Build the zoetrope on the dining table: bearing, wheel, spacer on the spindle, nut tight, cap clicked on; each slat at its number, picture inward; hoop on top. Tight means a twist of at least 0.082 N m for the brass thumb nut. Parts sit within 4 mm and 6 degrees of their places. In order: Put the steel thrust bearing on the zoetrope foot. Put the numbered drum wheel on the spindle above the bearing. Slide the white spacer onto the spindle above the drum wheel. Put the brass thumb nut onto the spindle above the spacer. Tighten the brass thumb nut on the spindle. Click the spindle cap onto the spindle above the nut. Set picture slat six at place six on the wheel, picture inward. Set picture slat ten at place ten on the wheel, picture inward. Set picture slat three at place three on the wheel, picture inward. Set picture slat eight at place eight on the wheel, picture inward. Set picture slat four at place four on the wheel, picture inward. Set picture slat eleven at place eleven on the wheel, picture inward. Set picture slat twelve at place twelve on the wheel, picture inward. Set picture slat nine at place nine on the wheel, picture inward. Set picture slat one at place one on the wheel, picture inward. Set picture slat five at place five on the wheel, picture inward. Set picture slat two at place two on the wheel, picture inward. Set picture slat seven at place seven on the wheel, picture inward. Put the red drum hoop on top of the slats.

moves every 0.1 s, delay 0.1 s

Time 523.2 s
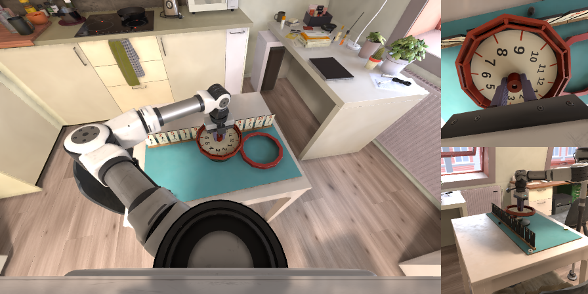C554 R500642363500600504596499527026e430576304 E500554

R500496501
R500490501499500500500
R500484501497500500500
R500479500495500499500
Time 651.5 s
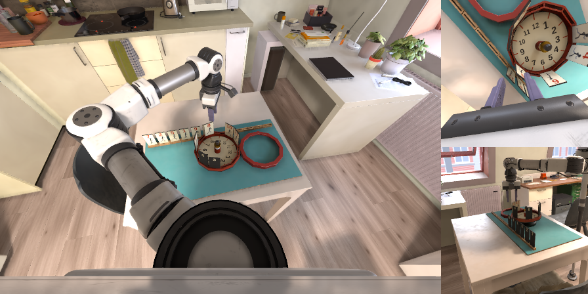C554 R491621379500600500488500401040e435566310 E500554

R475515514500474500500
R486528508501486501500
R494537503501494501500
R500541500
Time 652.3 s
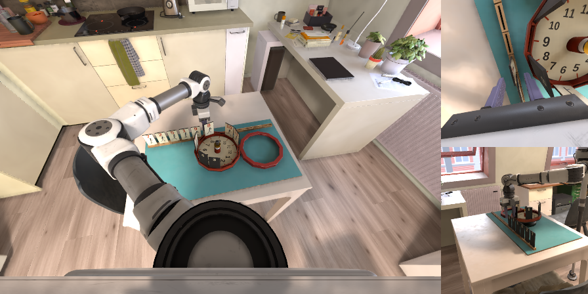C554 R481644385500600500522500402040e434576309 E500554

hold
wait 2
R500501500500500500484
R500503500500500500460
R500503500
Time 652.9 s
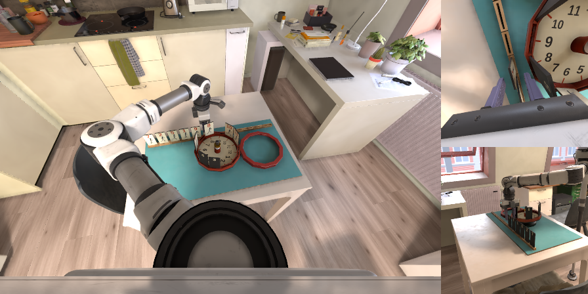C554 R481647385500600500521500402040e434578309 E500554

hold
hold
hold
hold
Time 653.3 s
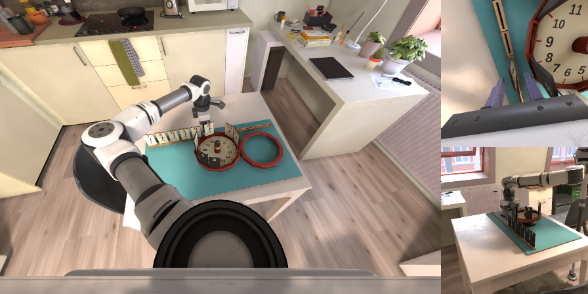C554 R481647385500600500521500402040e434578309 E500554

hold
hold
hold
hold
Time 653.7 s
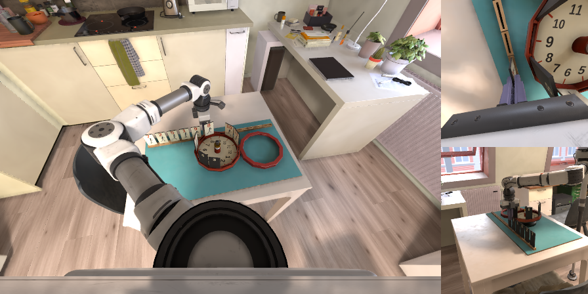C554 R481647385500600500521500402003e434578309 E500554

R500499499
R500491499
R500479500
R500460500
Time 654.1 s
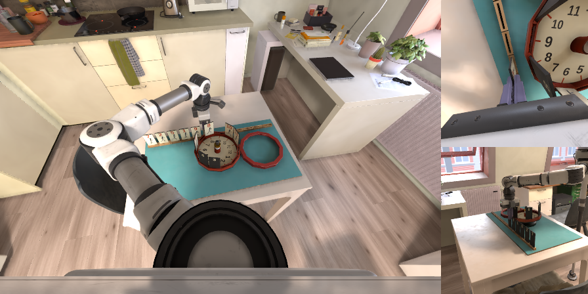C554 R481645385500600500522500402003e434577309 E500554

R500445500e499476498
R502436498500503500500
R506437496499507500500
R512448491499516500500
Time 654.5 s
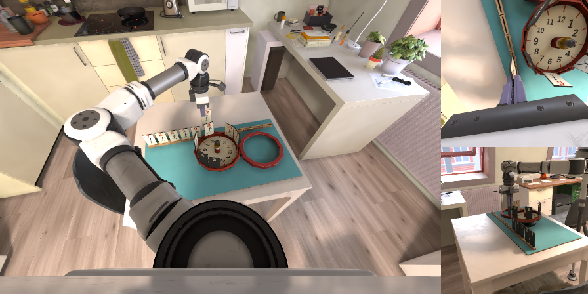C554 R482621384500600500518500402002e434568308 E500554

R520462486500525500500
R529477479500537500500
R536486474500547500500
R540492471499553500500
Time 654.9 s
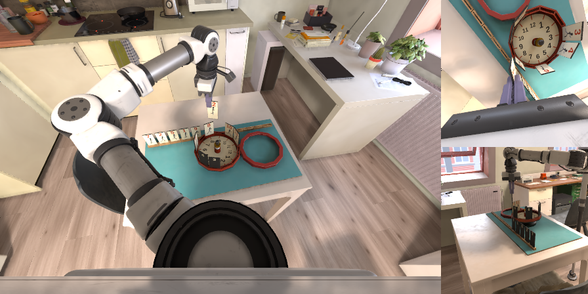C554 R492607377500600501475500403002e435559308 E500554

R542493470499555500500
R542493469499556499500
R542494469500555499500
R538499472500550500500
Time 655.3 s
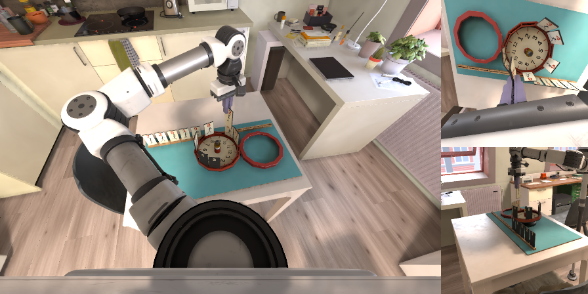C554 R509603364500600500413500451002e437559311 E500554

R533505476500543500500e512495510
R523517483499531500500e507497506
R514529489499519500500
R506543495500509499500
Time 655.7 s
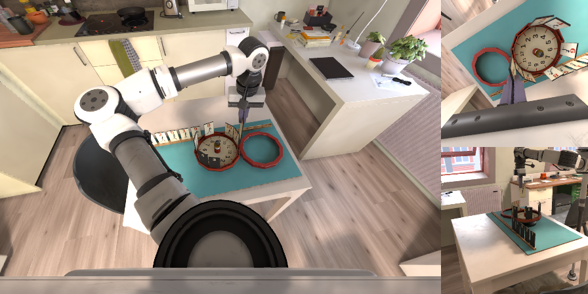C554 R521608355499600500400499505002e442559315 E500554

R502550499
R500542500500500500500
R500528500
R500514500
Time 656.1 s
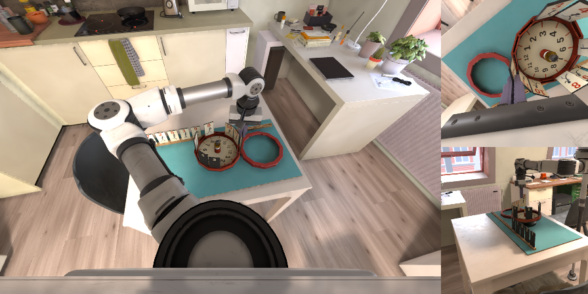C554 R522626354500600500400500510002e441568316 E500554

hold
hold
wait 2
R499500500
R497502500
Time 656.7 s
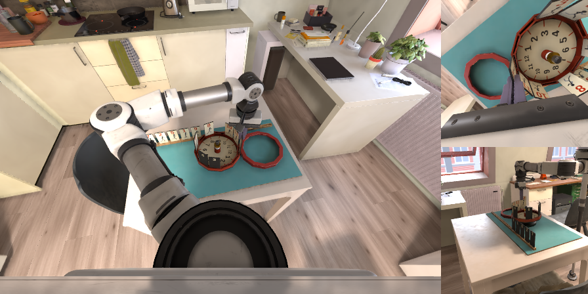C554 R522628354500600500400500510002e441570316 E500554

R496503500
R497504500
R498505500
R499505500
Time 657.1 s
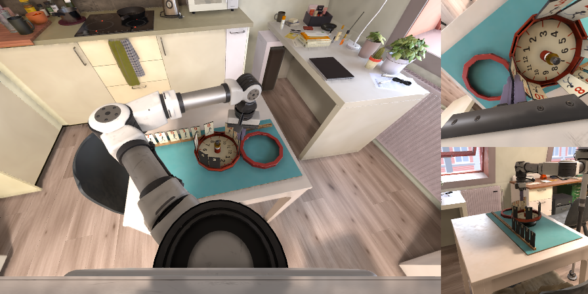C554 R521630354500600500400500510002e440570316 E500554

R500505500
R500506500
R500507500
R500508500
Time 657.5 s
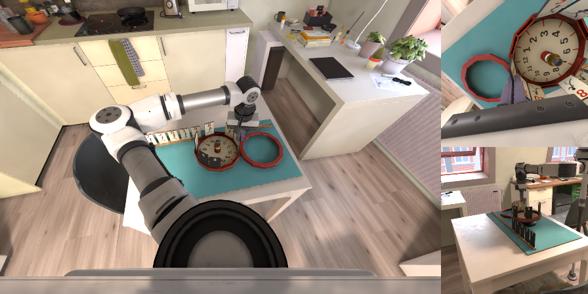C554 R521632354500600500400500510002e440571316 E500554

R500510500
R500512500
R500513500
R499513500
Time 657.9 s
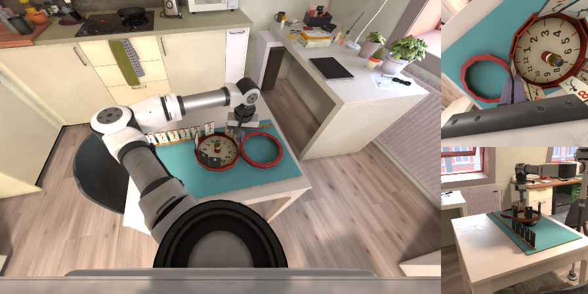C554 R521633355500600500400500510002e440572316 E500554

R499514500
R500514500
R500512500
hold
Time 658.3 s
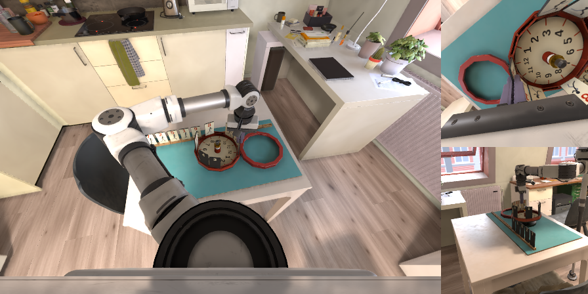C554 R521635355500600500400500510002e440573316 E500554

hold
R500507500500500500510
R500504500500500500508
R500502500
R499499500500500500508
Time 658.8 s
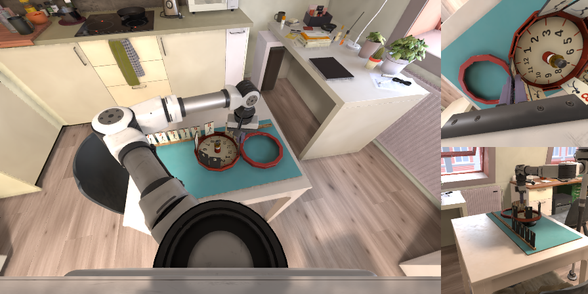C554 R521635355500600500400500510012e440573316 E500554

hold
R500496500500500500530
R501491500
R500482500
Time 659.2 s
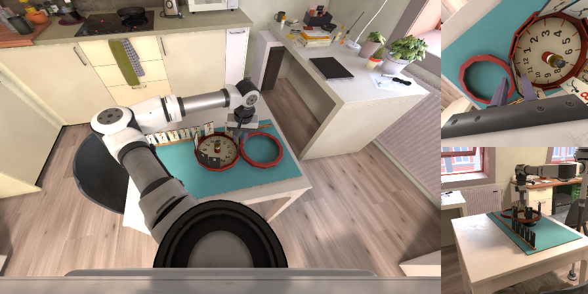C554 R521634354500600500400500510034e440573316 E500554

R500471500
R499465500500499500500
R494469503500494500500
R487479507500487500500
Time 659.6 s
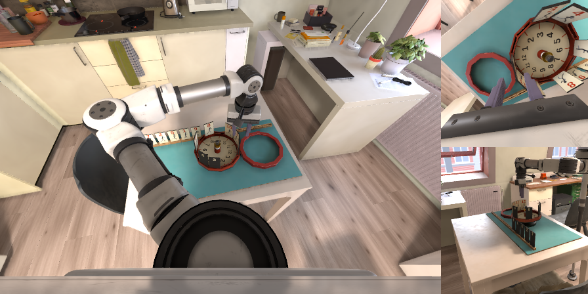C554 R521621355500600500400500508040e440567315 E500554

R477490514500475500500
R467499519500464500500
R458506523500454500500
R453510526500449500500
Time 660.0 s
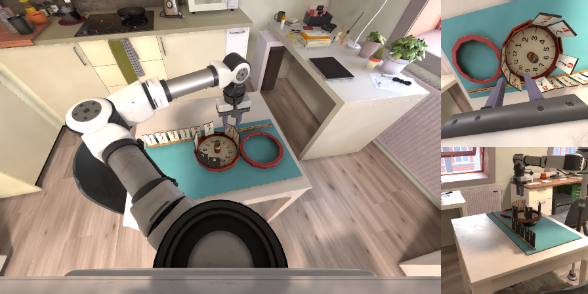C554 R509618361500600500406500467040e436563311 E500554

R451512528500447500500e487506486
R451512528500447500500
R451512527500448500500
R453511526500449501500
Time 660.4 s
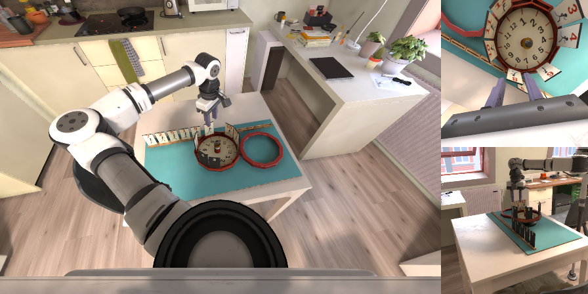C554 R489623373501600500456500410040e431565305 E500554

R459514522500455501500
R467516518501464501500
R479520512501477500500
R489524506500488500500
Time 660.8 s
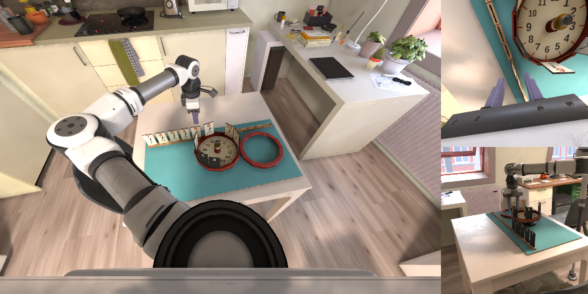C554 R473629381500600500515500401040e429567303 E500554

R496531502
R500534501
R501530500
R501522500
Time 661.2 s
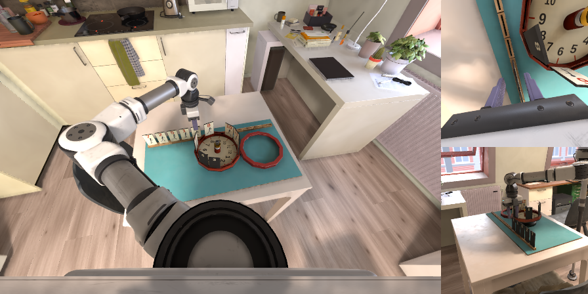C554 R471642382500600499522499402040e429573304 E500554

R500512500
hold
hold
hold
R500502500500500500484
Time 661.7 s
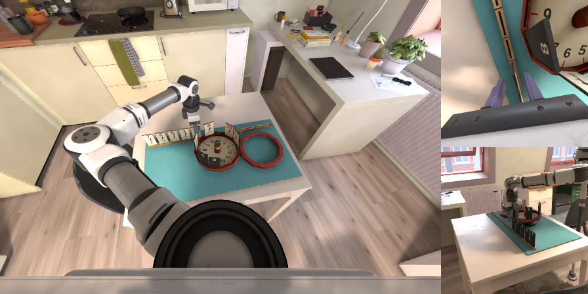C554 R471646382500600500521500402040e429576304 E500554

R500504499500500500460
hold
hold
hold
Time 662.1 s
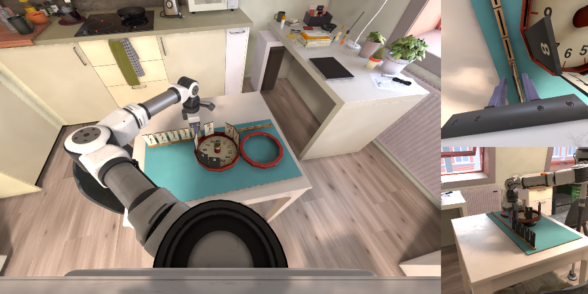C554 R471647382500600500521500402025e429576304 E500554

hold
hold
R500499500
R500491499
